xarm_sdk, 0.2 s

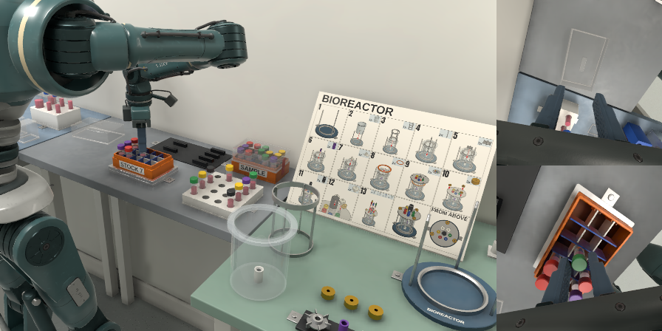R 350 -92 82, -1 0 -100, -71 -70 1, 25. L 467 216 202, 0 0 -100, -99 -16 0, 40. Base. Camera -475 -871 578, 79 42 -44, 49 -87 5
right.set_servo_cartesian([349.9, -92.1, 82.4, 179.6, 0.3, -45.4])
right.set_gripper_position(194)
left.set_servo_cartesian([467.1, 216.0, 202.1, -180.0, 0.0, -80.7])
left.set_gripper_position(306)
base.move(0.0, 0.0, 0.0)

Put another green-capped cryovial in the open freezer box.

right.set_servo_cartesian([349.9, -92.1, 82.8, 179.7, 0.3, -45.4])
right.set_gripper_position(264)
